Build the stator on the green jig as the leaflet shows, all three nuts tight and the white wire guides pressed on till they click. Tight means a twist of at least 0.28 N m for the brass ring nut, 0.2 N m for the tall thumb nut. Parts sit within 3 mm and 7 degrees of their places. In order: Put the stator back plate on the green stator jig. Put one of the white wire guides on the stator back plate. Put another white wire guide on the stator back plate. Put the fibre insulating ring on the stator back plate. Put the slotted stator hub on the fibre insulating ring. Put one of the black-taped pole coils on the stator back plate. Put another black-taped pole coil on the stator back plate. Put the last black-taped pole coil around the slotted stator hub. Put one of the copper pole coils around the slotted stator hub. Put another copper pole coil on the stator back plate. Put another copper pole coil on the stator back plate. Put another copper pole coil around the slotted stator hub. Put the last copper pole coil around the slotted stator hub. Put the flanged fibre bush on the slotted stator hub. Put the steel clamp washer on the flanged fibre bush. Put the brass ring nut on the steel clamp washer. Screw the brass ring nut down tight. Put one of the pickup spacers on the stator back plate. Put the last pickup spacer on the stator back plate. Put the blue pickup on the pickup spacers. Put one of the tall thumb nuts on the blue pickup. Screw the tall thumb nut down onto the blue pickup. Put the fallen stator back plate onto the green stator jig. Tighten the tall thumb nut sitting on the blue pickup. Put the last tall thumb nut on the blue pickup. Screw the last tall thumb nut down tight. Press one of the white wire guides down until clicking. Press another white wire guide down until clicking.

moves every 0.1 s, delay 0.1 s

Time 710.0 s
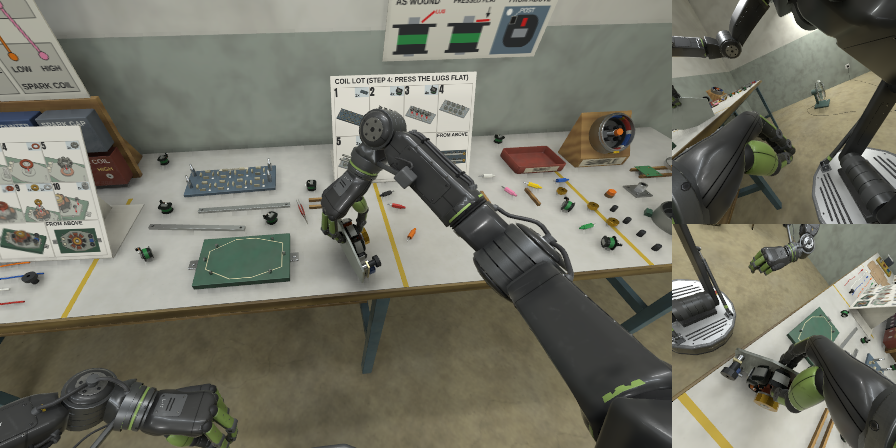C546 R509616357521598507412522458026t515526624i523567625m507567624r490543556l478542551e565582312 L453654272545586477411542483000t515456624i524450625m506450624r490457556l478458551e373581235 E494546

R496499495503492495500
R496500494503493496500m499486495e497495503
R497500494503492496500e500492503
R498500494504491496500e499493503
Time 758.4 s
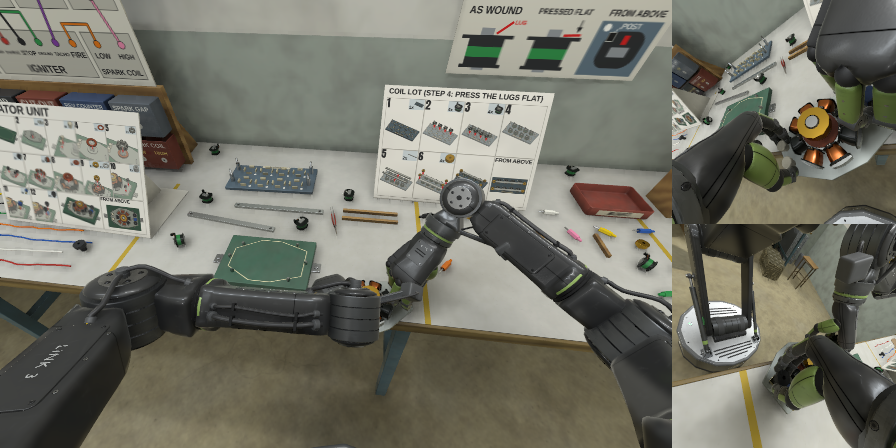C546 R537632327500600500423500436016t515530624i525561626m506563625r490540560l479539554e599594289 L502636323500600500532500405037t515479624i524430625m506425625r490460562l479461556e433587299 E494546

Lr500499497l500500498
Lr500499497l500500498
Rr500501498l500501498 Lr500499497l500499498
Lm499516495
Lr500499498l500499499
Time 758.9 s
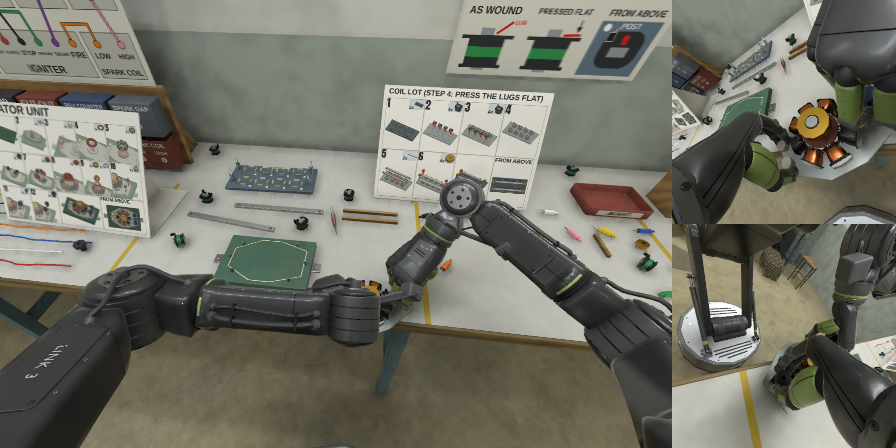C546 R537632327500600500423500436016t515530624i525561626m506563625r490542557l478541552e599594289 L502636323500600500532500405036t515479624i524430625m506426625r490459558l479460552e433587299 E494546

Rr499501499l500501499 Lr500499499l500499499
Lt502475493r500499499
Lr499499499l500499499
Lm501515495r499499499
Lr500499499
Lr500499500
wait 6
Rt503525491i496484494
hold
hold
Lt501475493
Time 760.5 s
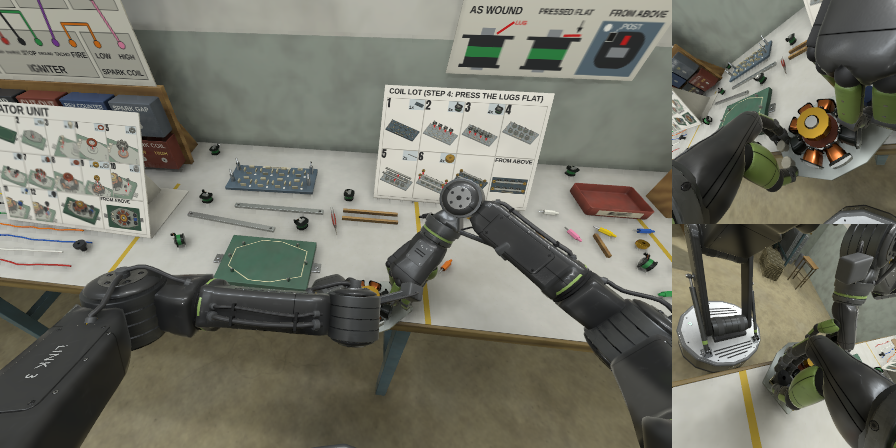C546 R537632327500600500423500436016t515530624i524561626m506563625r490543556l478542551e599594289 L502636323500600500533500405035t515479624i524432625m506426625r490457556l478458551e433587299 E494546

hold
Li499510497
hold
Li498509498
Lm500516495
Li498509498
hold
hold
hold
Lt502476494
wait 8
R499497499
hold
hold
hold
R499496499 L499496499
R499495499
R499495499 L499495499
R499494498 L499494499
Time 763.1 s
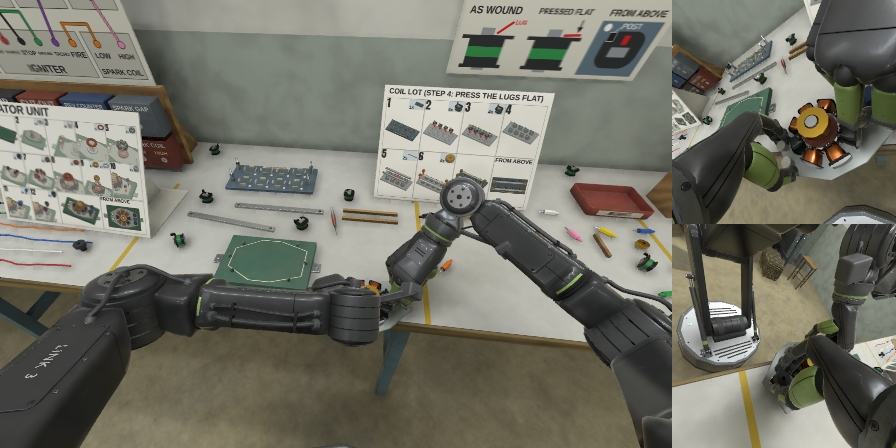C546 R537632327500600500423500436017t515530624i524561626m505563625r490543556l478542551e599594289 L502636322500600500533500405035t515479624i524432625m506426626r490457556l478458551e433587299 E494546

R499493498 L499494499
L500495499
R500496499 L500496499
R500495499
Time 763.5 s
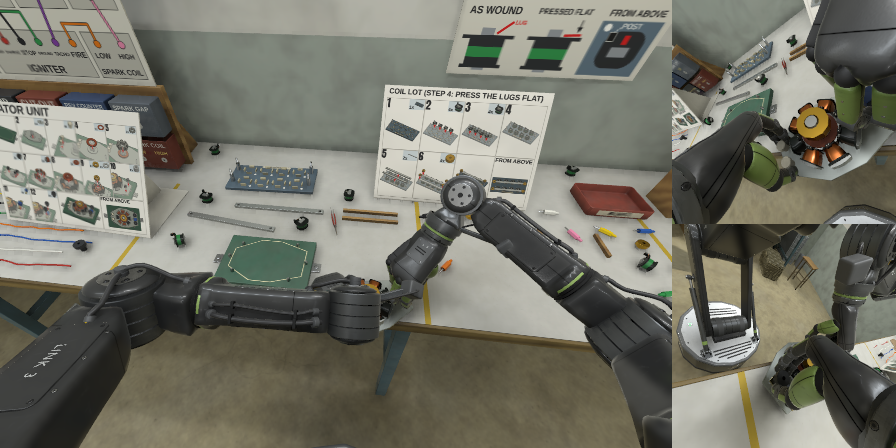C546 R537631327500600500423500436017t515530624i524561626m505563625r490543556l478542551e599594289 L502635322500600500532500405035t515479624i524432625m506426626r490457556l478458551e433587299 E494546

R499495499 L499497499
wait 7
Lt503476494
hold
hold
